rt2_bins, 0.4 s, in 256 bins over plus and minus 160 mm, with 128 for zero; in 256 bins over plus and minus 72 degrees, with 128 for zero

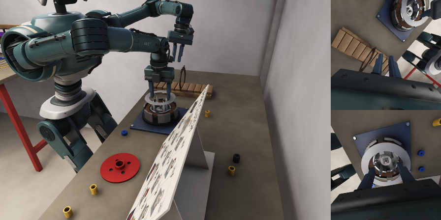R 422 -1 120, -1 0 -100, 100 1 -1, 61. L 437 205 212, -13 -19 -97, -88 -42 20, 17. Base. Camera 689 -748 531, -27 81 -52, 95 30 -3

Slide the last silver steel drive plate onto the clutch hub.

0 127 127 100 127 128 128 105 136 173 104 144 117 89 217 128 128 128
